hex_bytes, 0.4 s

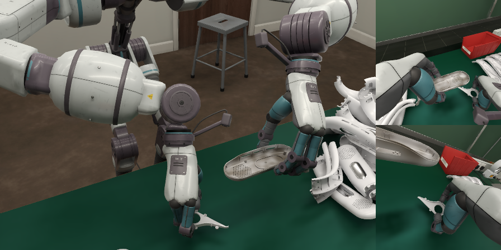R 14 624 520, 14 99 -3, -19 0 -98, 23, tips 24 28 133, 25 88 135, 8 55 83. L 176 472 557, -40 91 -9, -42 -9 90, 47, tips 22 -23 153, 30 -92 155, 6 -89 155. Camera 655, 0 58 81, 100 -1 0

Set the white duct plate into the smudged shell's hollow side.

73A8EE43488F7F7501D2C80080080080080080080080081B7FA7FE8008018007FFBAD800800800800800800800800800
